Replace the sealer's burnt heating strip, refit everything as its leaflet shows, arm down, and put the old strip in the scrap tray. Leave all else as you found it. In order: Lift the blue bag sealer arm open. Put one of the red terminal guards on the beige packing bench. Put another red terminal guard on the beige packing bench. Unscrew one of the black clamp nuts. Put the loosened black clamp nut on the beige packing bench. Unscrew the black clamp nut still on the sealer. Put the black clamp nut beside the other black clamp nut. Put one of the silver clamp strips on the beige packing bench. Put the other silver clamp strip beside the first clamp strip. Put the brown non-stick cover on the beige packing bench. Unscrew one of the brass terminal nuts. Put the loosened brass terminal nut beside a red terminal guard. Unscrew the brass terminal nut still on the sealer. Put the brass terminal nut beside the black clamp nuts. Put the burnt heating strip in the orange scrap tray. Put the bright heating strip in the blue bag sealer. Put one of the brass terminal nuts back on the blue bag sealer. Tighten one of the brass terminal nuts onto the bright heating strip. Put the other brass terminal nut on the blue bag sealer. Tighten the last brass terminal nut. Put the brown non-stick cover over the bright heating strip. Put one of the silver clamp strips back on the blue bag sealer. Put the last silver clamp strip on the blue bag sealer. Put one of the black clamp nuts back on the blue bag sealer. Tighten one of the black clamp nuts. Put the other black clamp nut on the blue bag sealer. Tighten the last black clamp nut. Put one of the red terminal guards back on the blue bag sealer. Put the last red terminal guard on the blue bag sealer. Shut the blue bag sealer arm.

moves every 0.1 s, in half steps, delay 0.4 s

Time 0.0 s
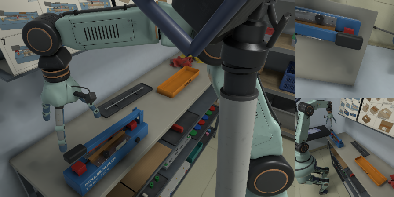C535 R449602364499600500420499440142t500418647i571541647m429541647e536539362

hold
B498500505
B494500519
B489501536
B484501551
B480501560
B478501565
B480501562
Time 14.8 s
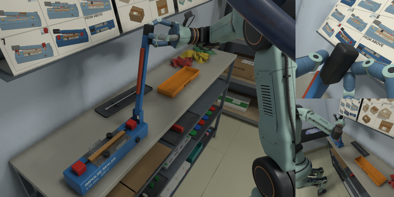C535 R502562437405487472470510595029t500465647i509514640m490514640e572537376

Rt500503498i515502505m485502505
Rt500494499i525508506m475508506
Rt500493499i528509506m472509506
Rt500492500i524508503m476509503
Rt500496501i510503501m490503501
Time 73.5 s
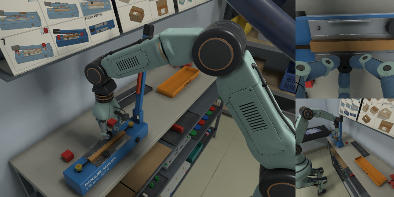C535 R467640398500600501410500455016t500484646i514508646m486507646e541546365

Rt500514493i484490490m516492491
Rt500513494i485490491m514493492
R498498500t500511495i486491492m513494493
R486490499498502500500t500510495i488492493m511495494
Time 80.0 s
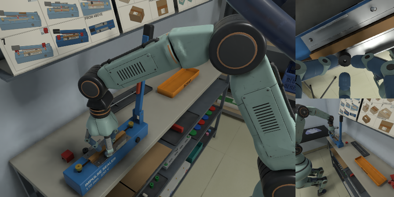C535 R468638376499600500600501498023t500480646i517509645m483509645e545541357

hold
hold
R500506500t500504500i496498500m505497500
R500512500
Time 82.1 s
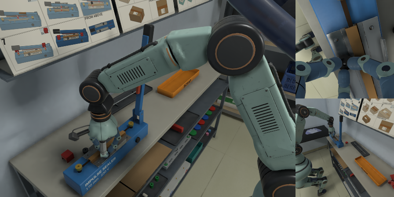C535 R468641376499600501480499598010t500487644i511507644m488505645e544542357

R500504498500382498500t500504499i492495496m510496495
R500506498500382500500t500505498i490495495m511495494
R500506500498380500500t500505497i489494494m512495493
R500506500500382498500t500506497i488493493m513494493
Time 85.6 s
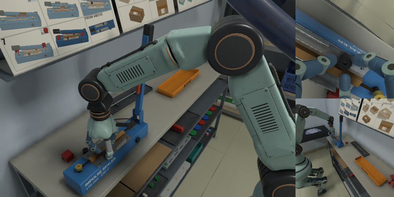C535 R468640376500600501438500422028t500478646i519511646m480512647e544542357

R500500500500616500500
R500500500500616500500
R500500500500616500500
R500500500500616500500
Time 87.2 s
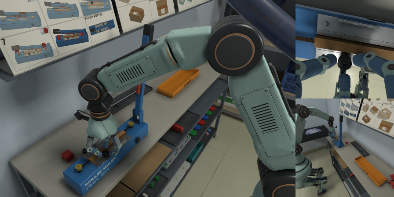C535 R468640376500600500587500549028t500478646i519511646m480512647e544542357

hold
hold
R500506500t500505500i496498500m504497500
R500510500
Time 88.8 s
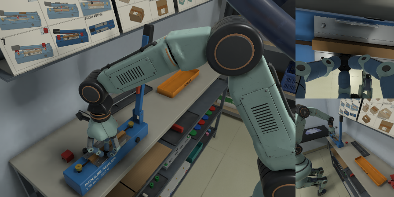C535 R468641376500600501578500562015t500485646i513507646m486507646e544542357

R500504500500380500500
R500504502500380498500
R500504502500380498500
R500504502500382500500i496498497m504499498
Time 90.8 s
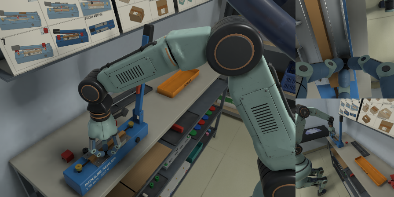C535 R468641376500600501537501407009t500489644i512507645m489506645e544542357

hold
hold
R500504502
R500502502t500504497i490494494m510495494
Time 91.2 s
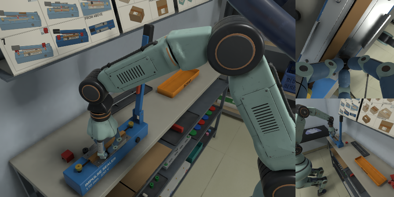C535 R468641376499600501584501446009t500489644i511507645m488506645e544542357

R500500502t500496500i500499499m500501499
R500498502500508500500t500490502i507503501m493505501
R500496502500548500500t500488503i508504502m492506502
R500498500500592500500t500492502i508505502
R500500500500614500500i504502501
R500500500500616500500m499500500
R500500500500618500500
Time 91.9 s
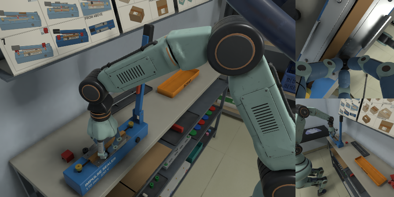C535 R468641376499600501584501445012t500486644i512507644m488507645e545542357

R500500500500616500500
R500500500500618500500
R500500500500616500500
R500500500500616500500
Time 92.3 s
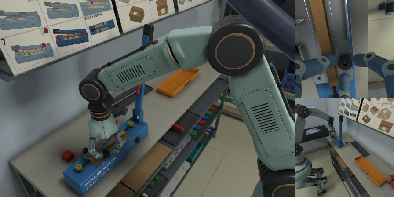C535 R468640376499600500521501402028t500478646i519511646m481511647e545542357

R500500500500616500500
R500500500500618500500
R500500500500618500500
R500500500500618500500
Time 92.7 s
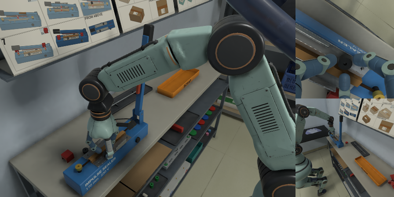C535 R468640376499600500438500422028t500478646i519511646m481511646e545542357

R500500500500616500500
R500500500500616500500
R500500500500616500500
R500500500500618500500
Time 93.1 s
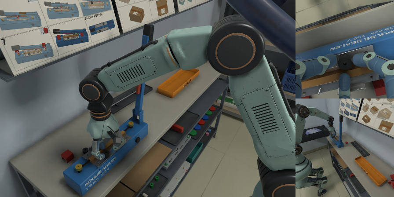C535 R468640376499600501400499498028t500478646i519511646m481511646e545542357

R500500500500616502500
R500500500502616502500
R500500500502618500500
R500500500500618500500
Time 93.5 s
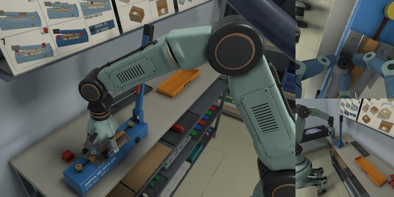C535 R468640376500600500435499576028t500478646i519511646m481511646e544542357

R500500500500616500500
R500500500500616500500
R500500500500616500500
R500500500500616500500
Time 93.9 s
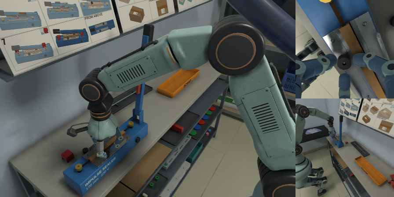C535 R468640376499600501518499598028t500478646i519511646m481511646e545542357

R500500500502610500500
R500500500502568500500
R500500500500522500500
R500500500500504500500
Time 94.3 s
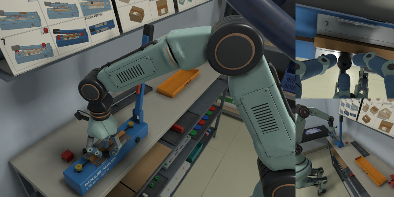C535 R468640376500600500587500549028t500478646i519511646m481511646e544542357

hold
hold
R500506500t500504500i496498500m504498500
R500510500
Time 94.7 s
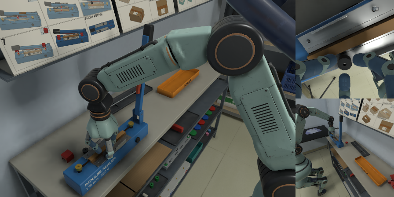C535 R468640376500600501600500499028t500478646i519511646m481511646e544542357

Rt500504500m504498500
Rt500504500i496498500m504498500
Rt500501500i498499499m502499499
R500502500500492500500t500504498i494497497m507496497
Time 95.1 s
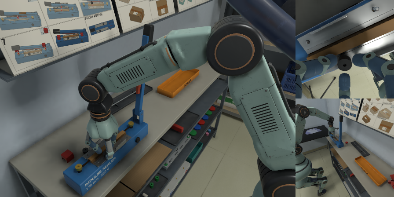C535 R468641376500600501600500499025t500480646i518510646m482510646e544542357

R500502500500450500500
R500502500500406500500t500505498i494497498m507496497
R500502500500388500500t500504499m507497497
R500502500500384500500i496497499
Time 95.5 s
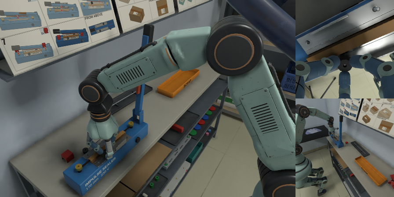C535 R468641376500600501600500499018t500483646i515508646m485509647e544542357

R500502500498382498500m508498497
R500502500500382498500
R500502502500384500500
R500502502500382500500
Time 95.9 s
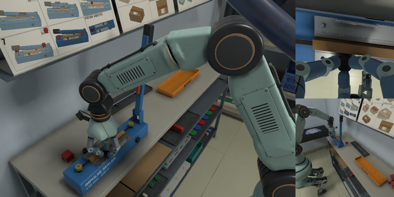C535 R468641376499600501578500563015t500484646i513508646m485507646e544542357

R500504502498384500500
R500504500498384498500t500504498i497497498m506499498
R500504500500382498500
R500504500500384500500
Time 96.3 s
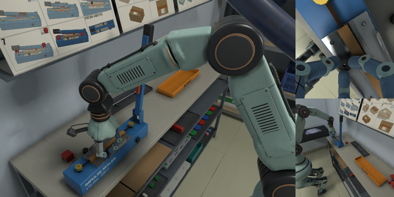C535 R468641376499600501501499600014t500484646i513507646m486507646e544542357

R500504502500384500500
R500504502500382500500
R498504500500382500500
R500504500500384498500i495496497m504500498
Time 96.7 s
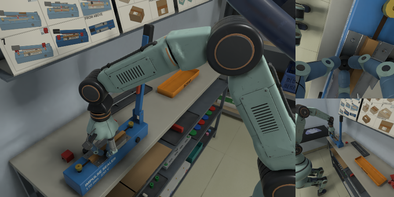C535 R468641376500600501423499564014t500485645i513507646m487507646e544542357

R500504500500384498500
R500504500500382500500
R500504500500382500500
R500504500500382498500
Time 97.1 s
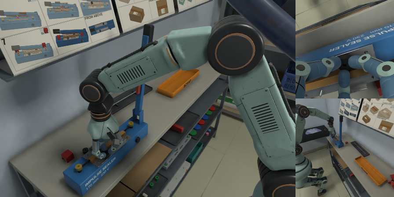C535 R468641376499600501402499482013t500485645i513507646m487506646e544542357

R500504500500382498500i496496498m504500499
R500504500500384500500i495498498m505498498
R500504502500382500500t500502499i494498498m506497498
R500506502500384498500t500503499i493497497m506497497
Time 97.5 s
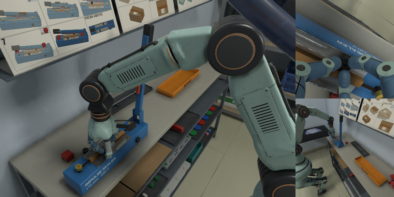C535 R468641376499600501452500412012t500486645i513507645m488506645e544542357

R500506502500382498500t500503499i492496497m508496497
R500506502500392500500t500503499i492495496m509496496
R500506502500432500500t500503499i491494495m510496495
R500506502500476500500t500504498i490494494m511495494
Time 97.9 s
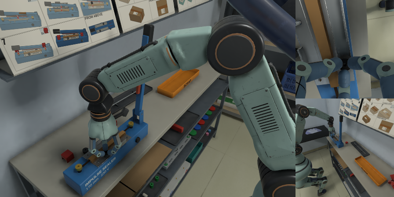C535 R468641376499600501537501407010t500488644i512507645m488506645e544542357

Rt500505497i489493493m512495493
Rt500506497i488493493m513494493
Ri487492493
R498504502t500502498i492495495m509497495
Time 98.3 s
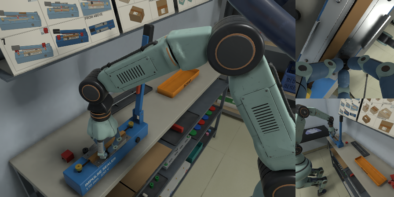C535 R468641376499600501585501447009t500489644i511507645m488505645e544542357

R498502502t500495501i501500499m500502499
R498500502t500490503i507504502m494505502
R498498502500508500500t500489503i508505502m493506502
R500498500500550500500i508504502m493505502
R502498500500594500500t500497501i504502501
R500498500500612500500i501500500m499501500
R500500500500618500500
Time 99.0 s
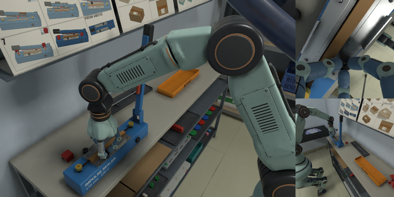C535 R468641376500600501585501448013t500485644i512507645m487506644e544542357

R500500500500618500500
R500500500500616500500
R500500500500618500500
R500500500500618500500
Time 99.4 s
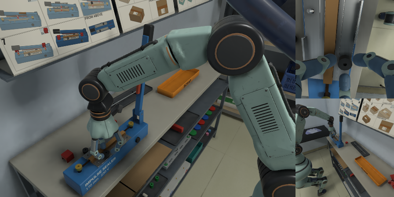C535 R468640376500600500543500410029t500478647i519511647m481511646e544542357

R500500500500618500500
R500500500500616500500
R500500500500616500500
R500500500500616500500
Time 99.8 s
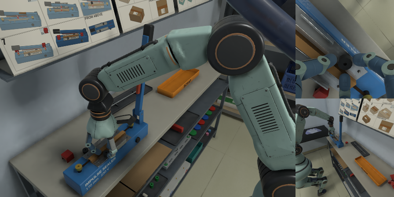C535 R468640376499600500457500410029t500478647i519511647m481511646e545542357

R500500500500616500500
R500502500500618500500
R500502500500618500500
R500500500500618500500
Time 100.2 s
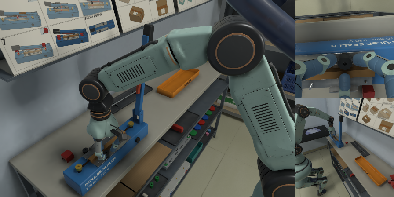C535 R468640376499600500403499476029t500478647i519511647m481511646e545542357

R500498500500616500500
R500500500500616500500
R500500500502616500500
R500500500502616500500
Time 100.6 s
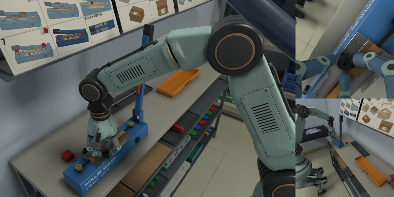C535 R468640376499600501420499560029t500478647i519511647m481511646e544542357

R500500500500616502500
R500500500500618502500
R500500500500618500500
R500500500500618500500
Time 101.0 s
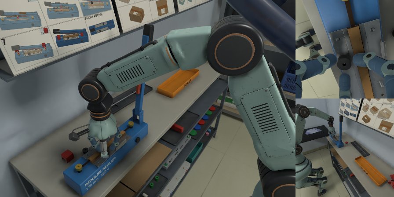C535 R468640376500600501495499600028t500478647i519511647m481511646e544542357

R500500500502616500500
R500500500502608500500
R500500500500568500500
R500500500500524500500
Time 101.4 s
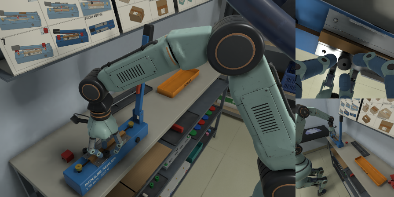C535 R468640376499600500574500567028t500478647i519511647m481511646e544542357

R500500500500504500500
hold
Rt500505500i496498500m504498500
R500504500
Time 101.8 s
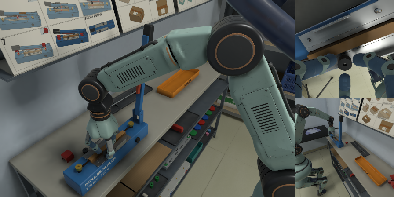C535 R468640376500600501600500501028t500478647i519511647m481511646e544542357

R500508500t500506500i496498500m504498500
Rt500504500i496498500m504497500
Rt500503499i497498499m503498499
Rt500505497i494496496m506496496
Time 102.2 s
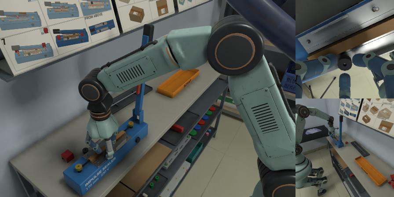C535 R468640376500600501600500499025t500480647i518510647m482511646e544542357

R500504500500492500500
R500502500500450500500t500507497i493497497m507496497
R500500500500406500500t500506498i494497498
R500502500500386500500
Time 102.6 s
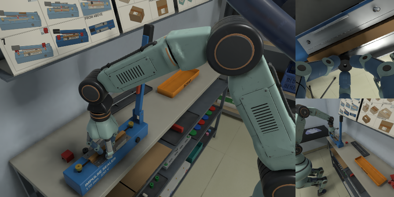C535 R468641376499600501600501499018t500484647i515508647m485509647e544542357

R502502500500384498500i496496498m508497497
R502502500500382498500
R500502500498382500500
R500502502498384500500
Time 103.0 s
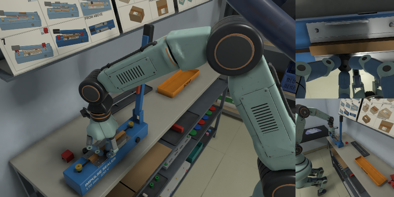C535 R468641376499600501590500544015t500485646i513508646m485508646e544542357

R500502502500384500500
R500502502500382500500
R500502502500384500500
R500504502500384500500
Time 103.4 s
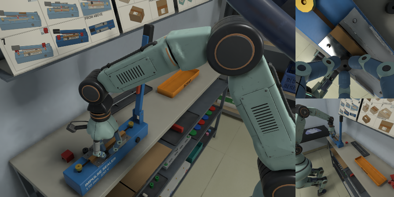C535 R468641376499600500522500597015t500485646i513507646m486508646e544542357

R500504502500382500500
R498502502500382500500
R498502502500382498500
R498504500500384498500
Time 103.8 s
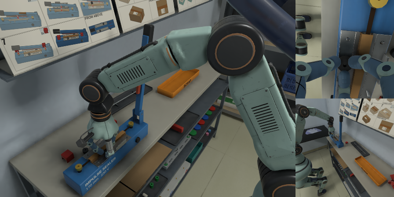C535 R468641376499600500439499580015t500484646i513507646m486507646e544542357

R498504500500384500500
R500504500500384500500t500506498m506499498
R500504500500382500500
R498504500500384500500
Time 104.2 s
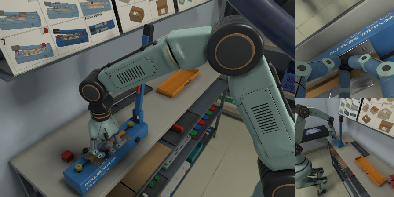C535 R468641376500600500400500503014t500485646i513507646m487507646e544542357

R498504500500384500500
R498504500500384498500
R498504500500382498500
R500504498500382500500
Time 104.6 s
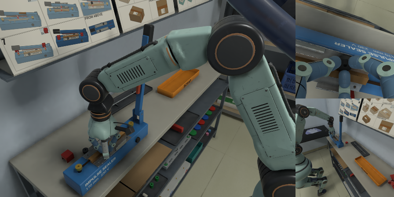C535 R468641376499600501434500425014t500485646i513507646m487507646e544542357

R500504498498384500500
R500504500498384500500
R500504500500392500500
R500504498500432500500
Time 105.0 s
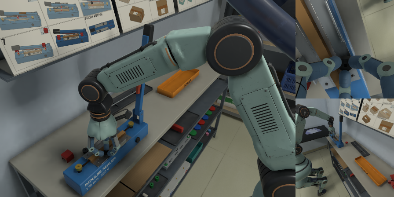C535 R468641377500600501517501401014t500486646i514508646m487508646e544542357

hold
R502504500500496500500i496495498
hold
hold
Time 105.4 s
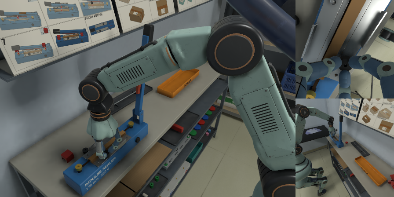C535 R468641376499600501583501444014t500486646i513508646m487508646e544542357

R500504500t500504498i497497499m505499498
R500502500t500501499i499499499m502500499
R500500500t500499500i501501500m499501500
R500498500500510498500t500497500i503502500m497502500
